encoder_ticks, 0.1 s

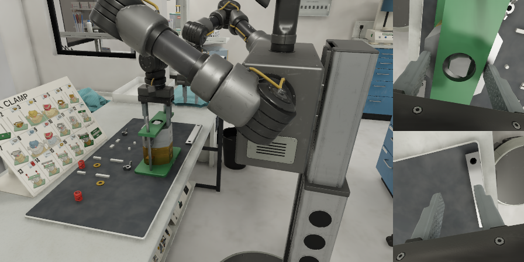R joints 125 48 -121 131 -72 15 76, 411 -320 965, 0 0 -100, -100 -6 0, 40. L joints 121 -1 -107 107 -65 24 112, 431 -4 994, 0 1 -100, 100 6 0, 70. Torso joints 679. Base. Camera 46 827 1386, 26 -87 -43, -96 -28 0
3474,2595,671,3543,1225,2214,2909,40,3421,2040,836,3263,1306,2326,3317,70,679,0,0,2048

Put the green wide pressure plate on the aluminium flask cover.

3473,2595,671,3542,1225,2214,2909,40,3419,2042,836,3262,1307,2325,3315,70,679,0,0,2048
